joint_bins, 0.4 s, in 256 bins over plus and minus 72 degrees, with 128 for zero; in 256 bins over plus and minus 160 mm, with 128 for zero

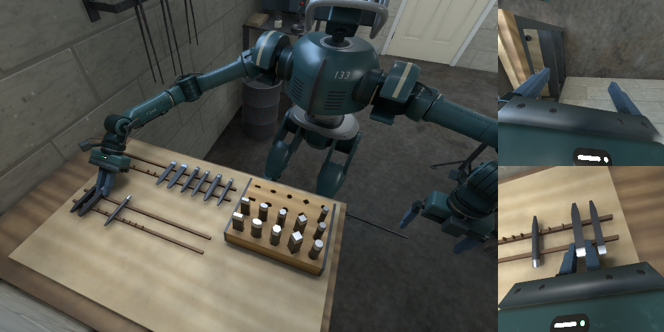R joints 61 47 -47 56 -108 51 -14, 696 -434 34, 70 13 -70, 19 -98 1, 16. L joints 75 82 -62 109 92 -103 27, 379 420 114, 0 0 -100, 0 100 0, 110. Torso joints 285. Base. Camera 852 190 664, -58 -35 -74, -53 85 1

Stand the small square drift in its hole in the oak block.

130 129 128 130 127 130 130 0 128 128 128 128 128 128 128 255 128 128 128 128
